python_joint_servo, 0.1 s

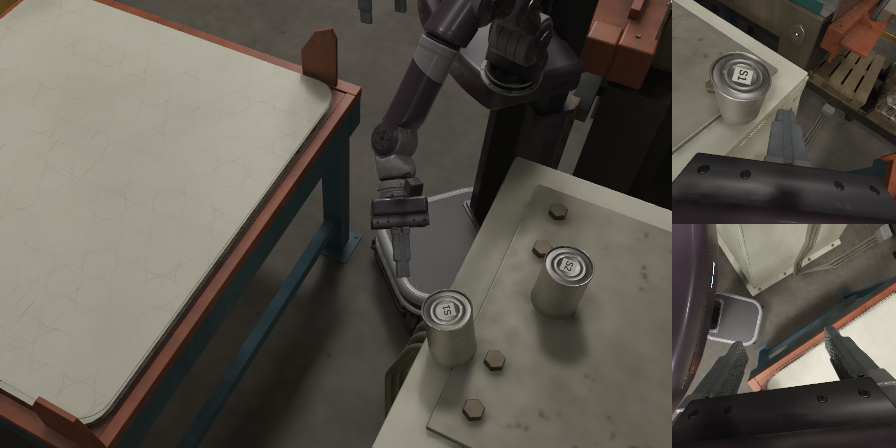R joints -23 -7 1 139 33 39 63, 278 -13 1217, 6 40 -92, 90 38 23, 94. L joints 32 32 13 95 78 -37 132, 464 601 1182, 21 82 -53, 97 -24 1, 0. Torso joints 837. Camera 762 1215 2244, -17 -57 -81, -95 30 -1
right.servo_j([-0.399, -0.127, 0.020, 2.420, 0.575, 0.683, 1.105])
right.gripper.move(0.094)
left.servo_j([0.567, 0.552, 0.228, 1.653, 1.355, -0.640, 2.306])
left.gripper.move(0.000)
torso.move(0.837)

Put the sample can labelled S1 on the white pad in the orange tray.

left.servo_j([0.560, 0.522, 0.238, 1.683, 1.330, -0.659, 2.301])
left.gripper.move(0.040)
